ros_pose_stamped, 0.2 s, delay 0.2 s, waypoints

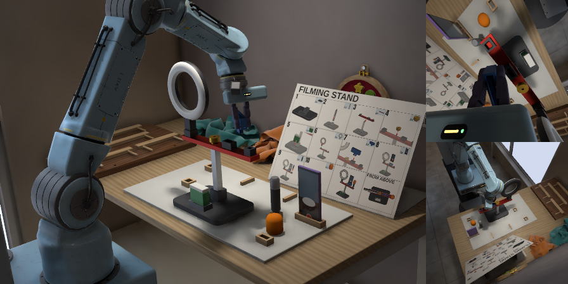R 548 28 260, -13 -28 -95, -91 42 0, 16. Base. Camera -407 -1090 738, 58 74 -33, 77 -63 -7
pose: {position: {x: 0.5481, y: 0.0285, z: 0.2599}, orientation: {x: 0.531, y: -0.832, z: 0.085, w: 0.133}}
gripper: {position: 0.0161}
base: {forward: 0.0000, left: 0.0000, turn_left: 0.000}

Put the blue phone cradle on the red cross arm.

pose: {position: {x: 0.5339, y: 0.0354, z: 0.2556}, orientation: {x: 0.688, y: -0.709, z: 0.110, w: 0.111}}
gripper: {position: 0.0000}
base: {forward: 0.0004, left: 0.0000, turn_left: 0.000}
